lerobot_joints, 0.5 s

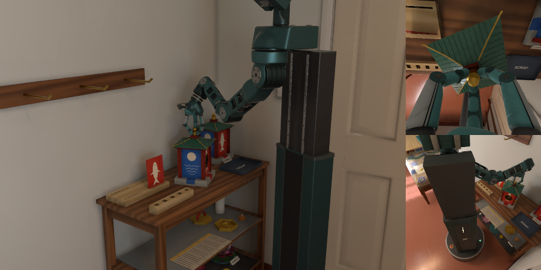R joints 94 49 69 43 -111 108, 112 -532 254, 0 0 -100, -100 6 0, 19, tips 0 -18 151, 16 9 152, -15 9 151. Torso joints 738. Base. Camera 1048 1234 782, -47 -84 -26, -87 49 -1
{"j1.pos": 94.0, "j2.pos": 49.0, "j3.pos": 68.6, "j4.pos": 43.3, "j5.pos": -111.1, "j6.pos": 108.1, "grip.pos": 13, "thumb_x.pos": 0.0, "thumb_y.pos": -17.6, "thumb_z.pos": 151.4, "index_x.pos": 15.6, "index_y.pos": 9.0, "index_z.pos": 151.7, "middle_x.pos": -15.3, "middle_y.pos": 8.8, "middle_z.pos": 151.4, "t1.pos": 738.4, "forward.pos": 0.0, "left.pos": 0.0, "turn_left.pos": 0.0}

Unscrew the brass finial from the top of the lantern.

{"j1.pos": 93.9, "j2.pos": 46.5, "j3.pos": 74.2, "j4.pos": 41.1, "j5.pos": -106.4, "j6.pos": 118.2, "grip.pos": 17, "thumb_x.pos": 0.0, "thumb_y.pos": -20.7, "thumb_z.pos": 151.9, "index_x.pos": 18.5, "index_y.pos": 11.1, "index_z.pos": 152.4, "middle_x.pos": -18.5, "middle_y.pos": 11.1, "middle_z.pos": 152.2, "t1.pos": 738.4, "forward.pos": -0.1, "left.pos": 0.0, "turn_left.pos": 0.0}
